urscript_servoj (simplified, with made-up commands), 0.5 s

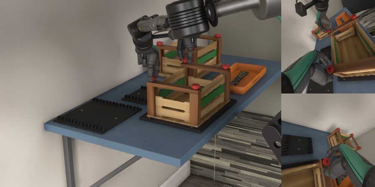R joints 79 33 -98 96 42 -88 109, 518 -129 156, -1 0 -100, 79 -62 -1, 35, tips 14 21 124, 24 71 125, 6 72 125, -10 41 60, -22 40 55. L joints 77 45 -93 84 104 -45 -41, 521 119 159, 0 1 -100, -34 94 0, 35, tips 15 -22 124, 24 -71 125, 6 -71 125, -10 -40 61, -22 -40 55. Torso joints 353. Base. Camera -285 1435 667, 51 -79 -35, -84 -54 -3
right: servoj([1.3799, 0.5707, -1.7094, 1.6830, 0.7351, -1.5348, 1.8984])
right: rq_move(161)
right: set_thumb([0.014, 0.021, 0.124])
right: set_index([0.024, 0.071, 0.125])
right: set_middle([0.006, 0.072, 0.125])
right: set_ring([-0.010, 0.041, 0.060])
right: set_little([-0.022, 0.040, 0.055])
left: servoj([1.3478, 0.7844, -1.6173, 1.4729, 1.8233, -0.7938, -0.7221])
left: rq_move(163)
left: set_thumb([0.015, -0.022, 0.124])
left: set_index([0.024, -0.071, 0.125])
left: set_middle([0.006, -0.071, 0.125])
left: set_ring([-0.010, -0.040, 0.061])
left: set_little([-0.022, -0.040, 0.055])
set_torso([0.353])
set_base([0.000, 0.000, 0.0000])

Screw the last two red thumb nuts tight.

right: servoj([1.4488, 0.7951, -1.7975, 1.8153, 0.7486, -0.9936, 1.2712])
right: rq_move(160)
right: set_thumb([0.015, 0.021, 0.124])
right: set_index([0.024, 0.072, 0.125])
right: set_middle([0.007, 0.073, 0.125])
right: set_ring([-0.010, 0.040, 0.065])
right: set_little([-0.021, 0.039, 0.059])
left: servoj([1.4024, 0.8469, -1.7325, 1.7629, 0.9634, -0.7466, 0.6940])
left: rq_move(161)
left: set_thumb([0.015, -0.021, 0.124])
left: set_index([0.024, -0.072, 0.126])
left: set_middle([0.007, -0.072, 0.126])
left: set_ring([-0.010, -0.040, 0.064])
left: set_little([-0.021, -0.039, 0.060])
set_base([0.000, 0.000, 0.0003])
